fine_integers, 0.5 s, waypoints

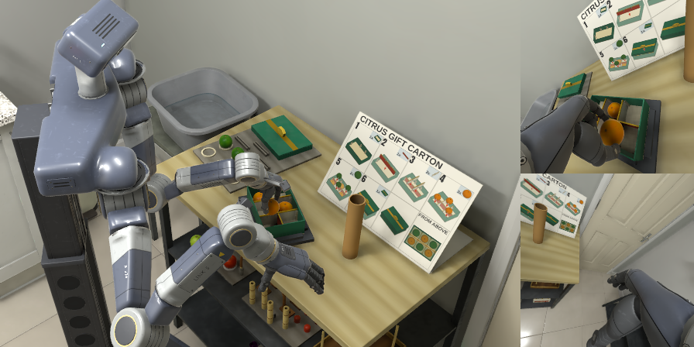R 423 -409 1241, 0 0 -100, 100 0 0, 96, tips 15 -12 123, 21 106 124, 4 106 125, -13 107 122, -28 104 102. L 466 76 1019, -2 -3 -100, -63 -77 4, 27, tips 15 -18 124, 15 -75 125, 6 -45 63, -10 -42 56, -22 -42 51. Base. Camera 215 -1300 2335, 12 75 -65, 99 -15 0
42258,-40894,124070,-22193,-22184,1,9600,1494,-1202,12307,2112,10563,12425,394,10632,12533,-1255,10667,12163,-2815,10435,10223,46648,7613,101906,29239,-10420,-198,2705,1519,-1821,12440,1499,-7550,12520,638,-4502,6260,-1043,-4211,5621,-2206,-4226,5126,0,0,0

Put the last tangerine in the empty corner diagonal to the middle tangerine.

42237,-40829,124102,-22203,-22199,3,9600,1492,-1200,12307,2112,10562,12425,393,10631,12533,-1256,10666,12164,-2815,10434,10224,46766,7161,100475,29255,-10140,-175,1206,1604,-3432,12150,1716,-5930,12229,639,-4504,6251,-1063,-4230,5605,-2140,-4143,5191,-22,-1,2
